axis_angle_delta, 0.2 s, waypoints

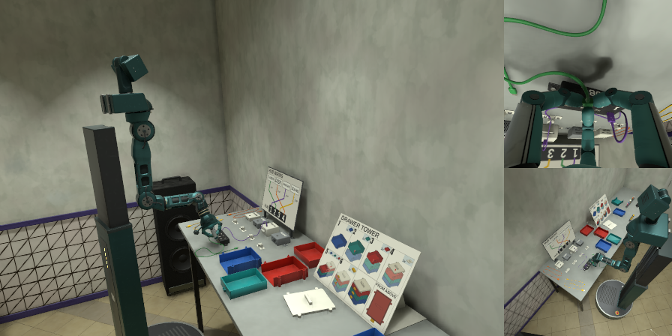R 377 -87 37, 39 10 -92, 31 92 23, 12, tips 0 -16 136, 13 8 136, -10 6 135. Base. Camera -498 -1641 825, 58 78 -23, 79 -61 -6

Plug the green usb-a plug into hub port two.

position: -0.3 1.9 -0.1; rotation: -0.05 0.40 -0.92 11.5; gripper: 0.0; thumb: 0.0 0.8 -0.5; index: -1.1 -0.7 -0.7; middle: 0.9 -0.5 -0.7
base: 0.0 0.0 0.0
